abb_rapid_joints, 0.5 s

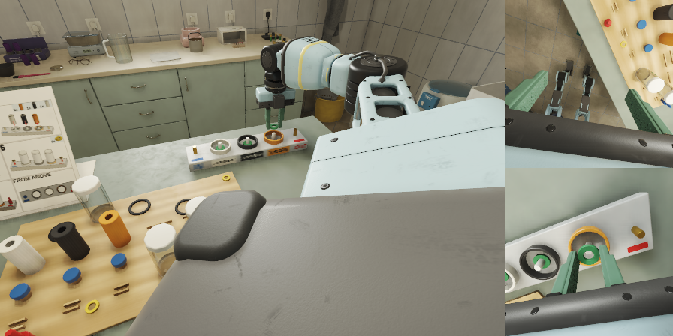R joints 86 93 -68 59 94 -86 25, 309 -780 89, -2 0 -100, -85 -52 2, 29. L joints 126 3 -67 84 -80 114 -94, 431 -34 318, 0 0 -100, 0 -100 0, 110. Torso joints 432. Base. Head -70 40. Camera 129 -80 502, 26 -72 -64, -94 -34 0
T_ROB_R: MoveAbsJ [85.5,92.7,-68.0,59.3,93.6,-85.9,25.5], vmax, fine, tool0;
T_ROB_R: g_MoveTo 29.3;
T_ROB_L: MoveAbsJ [125.6,2.9,-67.2,84.0,-79.8,114.2,-94.3], vmax, fine, tool0;
T_ROB_L: g_MoveTo 110.0;
Set_torso [431.9];
Set_base [0.0,0.0,0.0];
Set_head [-70.0,39.8];

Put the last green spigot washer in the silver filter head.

T_ROB_R: MoveAbsJ [82.4,93.3,-71.4,61.0,97.5,-80.0,25.6], vmax, fine, tool0;
T_ROB_R: g_MoveTo 25.3;
Set_base [-0.1,0.1,0.0];
Set_head [-69.9,39.9];
